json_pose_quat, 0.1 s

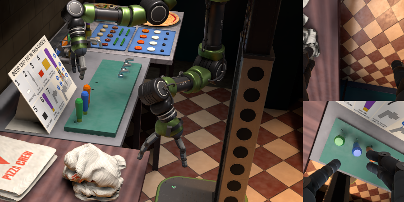R 565 164 203, 0 -1 -100, 55 -84 1, 43, tips 0 -31 146, 12 29 147, -12 29 147. L 183 517 102, 10 17 -98, -100 -1 -10, 126, tips 0 75 145, 12 -74 147, -12 -74 147. Base. Camera 107 1697 994, 9 -86 -50, -99 -14 6
{"right": {"position": [0.565, 0.164, 0.203], "rotation": [0.006, 0.959, 0.285, -0.001], "gripper": 0.043, "thumb": [0.000, -0.031, 0.146], "index": [0.012, 0.029, 0.147], "middle": [-0.012, 0.029, 0.147]}, "left": {"position": [0.183, 0.517, 0.102], "rotation": [0.094, -0.710, 0.698, 0.025], "gripper": 0.126, "thumb": [0.000, 0.075, 0.145], "index": [0.012, -0.074, 0.147], "middle": [-0.012, -0.074, 0.147]}, "base": [0.000, 0.000, 0.000]}

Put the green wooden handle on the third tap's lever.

{"right": {"position": [0.558, 0.200, 0.205], "rotation": [0.003, 0.944, 0.330, 0.001], "index": [0.012, 0.029, 0.146]}, "left": {"rotation": [0.094, -0.709, 0.698, 0.026]}}
